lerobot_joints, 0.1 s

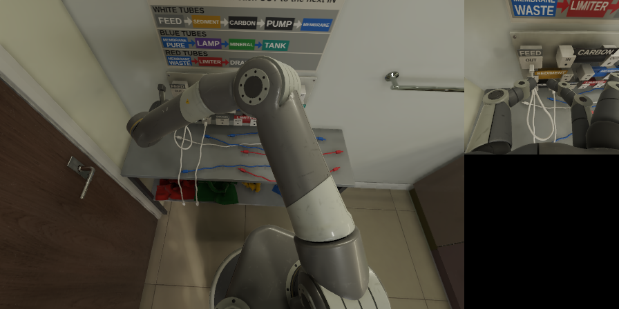R joints -38 60 45 92 87 -85 60, 501 614 1109, 83 20 -52, 23 -97 0, 20, tips 0 -23 176, 30 124 158, 0 20 178, -30 124 157. Torso joints 927. Base. Head 22 60. Camera 1 183 1780, 47 19 -86, 37 -93 0
{"j1.pos": -38.3, "j2.pos": 60.3, "j3.pos": 45.1, "j4.pos": 91.8, "j5.pos": 87.5, "j6.pos": -84.6, "j7.pos": 59.5, "grip.pos": 13, "thumb_x.pos": 0.0, "thumb_y.pos": -22.9, "thumb_z.pos": 175.7, "index_x.pos": 30.3, "index_y.pos": 124.0, "index_z.pos": 157.7, "middle_x.pos": 0.0, "middle_y.pos": 20.4, "middle_z.pos": 178.3, "ring_x.pos": -30.3, "ring_y.pos": 124.2, "ring_z.pos": 156.9, "t1.pos": 927.3, "forward.pos": 0.0, "left.pos": 0.0, "turn_left.pos": 0.0, "pan.pos": 21.9, "tilt.pos": 59.8}

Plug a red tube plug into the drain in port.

{"j1.pos": -34.6, "j2.pos": 57.7, "j3.pos": 46.1, "j4.pos": 96.3, "j5.pos": 94.3, "j6.pos": -84.7, "j7.pos": 59.7, "grip.pos": 13, "thumb_x.pos": 0.0, "thumb_y.pos": -23.0, "thumb_z.pos": 175.6, "index_x.pos": 30.3, "index_y.pos": 124.2, "index_z.pos": 157.7, "middle_x.pos": 0.0, "middle_y.pos": 19.6, "middle_z.pos": 178.4, "ring_x.pos": -30.3, "ring_y.pos": 124.3, "ring_z.pos": 156.8, "t1.pos": 926.5, "forward.pos": 0.1, "left.pos": 0.0, "turn_left.pos": 0.0, "pan.pos": 21.9, "tilt.pos": 59.8}
